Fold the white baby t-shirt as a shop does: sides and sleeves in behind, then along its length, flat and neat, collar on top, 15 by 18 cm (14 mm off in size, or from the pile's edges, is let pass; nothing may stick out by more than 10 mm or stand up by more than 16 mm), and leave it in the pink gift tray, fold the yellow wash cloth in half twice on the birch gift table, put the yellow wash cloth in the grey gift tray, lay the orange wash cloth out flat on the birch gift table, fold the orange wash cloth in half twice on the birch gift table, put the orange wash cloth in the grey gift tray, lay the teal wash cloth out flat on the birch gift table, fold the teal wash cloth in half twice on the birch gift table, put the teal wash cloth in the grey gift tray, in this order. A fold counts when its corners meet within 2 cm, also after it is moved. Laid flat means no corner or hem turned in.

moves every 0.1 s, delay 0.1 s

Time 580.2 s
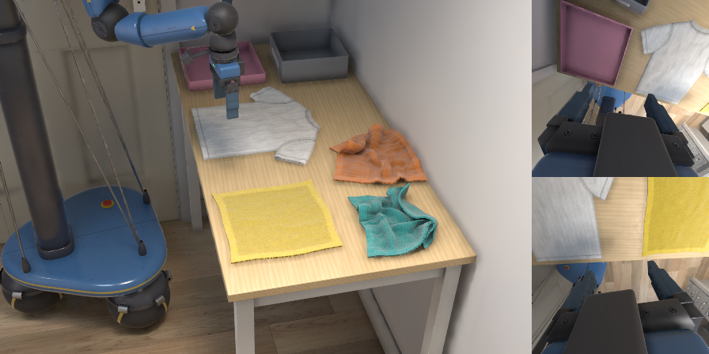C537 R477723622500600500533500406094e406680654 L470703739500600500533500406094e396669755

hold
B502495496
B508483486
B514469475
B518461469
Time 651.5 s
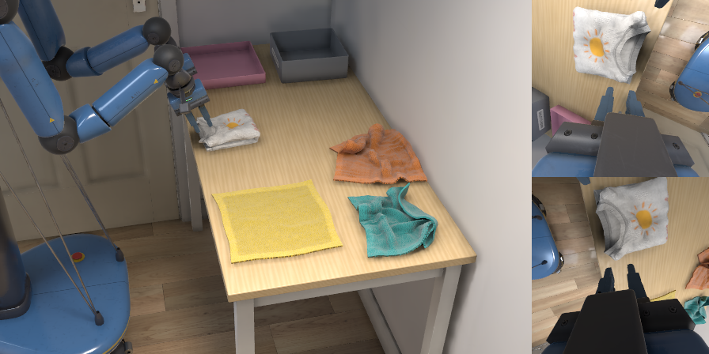C537 R459752646530594516591466526026e377727599 L450752680535594503410534472026e357727692

R504500500 L503500501 B496501499
R502500500 L502500500 B497501499
R501500500
L501499499
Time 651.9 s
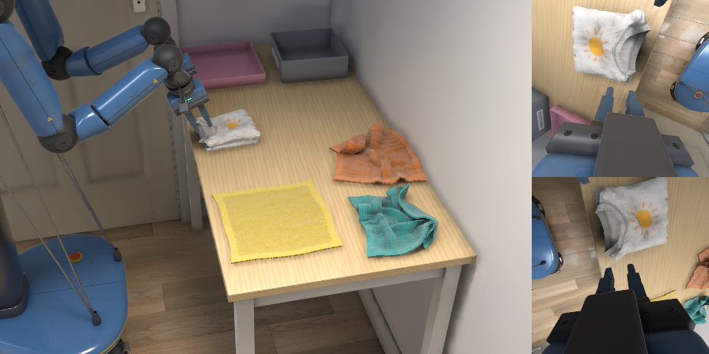C537 R459752646531594516591466525026e377727600 L450752680535594503410534472026e357727692

hold
hold
hold
hold
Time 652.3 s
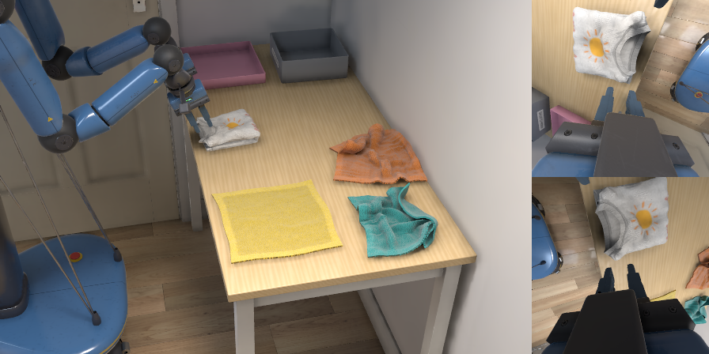C537 R460752646531594516591466525026e377727600 L450752680535594503410534472026e357727692

R503500502499500501540 L503500500500500502540
R507500505498500503540 L508500501500500504540
R512501508497500505540 L513501502500500506540
R514502509496500506540 L516502503499499507540
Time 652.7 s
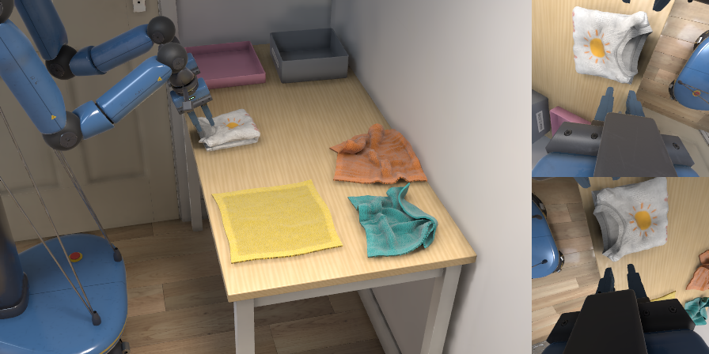C537 R461752647528595514592469526029e379726602 L452752680531595503409531472031e360726691

R516503510496499507532 L518504503499499508530
R517505510496499508500 L518505503500499509500
R516506509495500508500 L517506503500500510500
R515506508495500508500 L516507503499500510500
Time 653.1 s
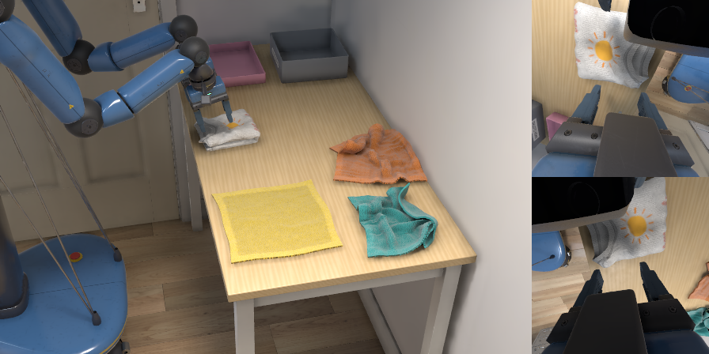C537 R470755652515599507594484528068e394719610 L461755681516599503406516471068e376720690

R514507508495499507500 L515508503499499509500
R514508507496499507500 L514509503499499507500
R513511506497500506500 L513511503499500506500
R512514505499500504500 L512514502499500505500
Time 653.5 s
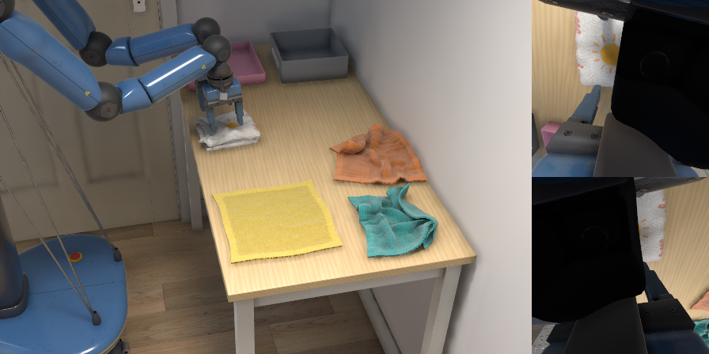C537 R475758655505600501595495530068e402714615 L467758682505600501405505470068e385716690

R509517504499500503500 L509516501499500503500
R505517502499500503500 L505517501499500502500
R501516501 L502516501
R500515501 L500514500
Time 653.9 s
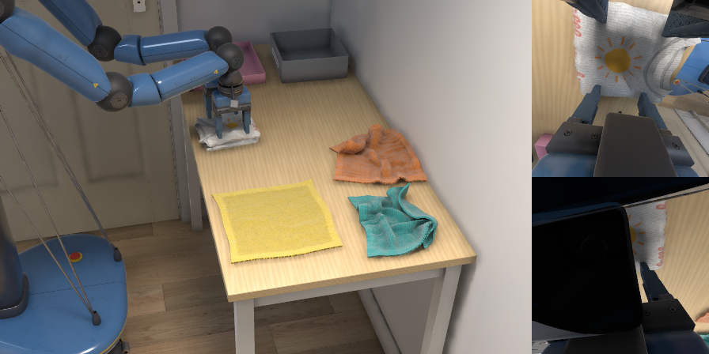C537 R479766656500600500595500530068e408708618 L470766683500600500404500470068e391712690

R499513500 L499512500
R500508500 L499509500
R500504500
hold
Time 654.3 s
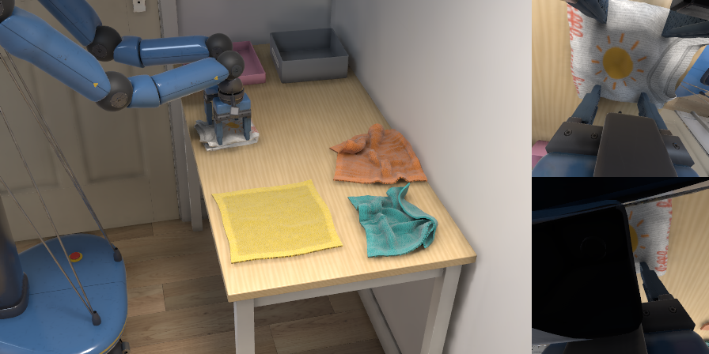C537 R479770656500600500595500530068e409708618 L470770683500600500404500470068e391712690

hold
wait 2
R498501499500501500500 L498501499
R496501499 L497501499500501500500
R493500499500501500500 L495500499500502500500
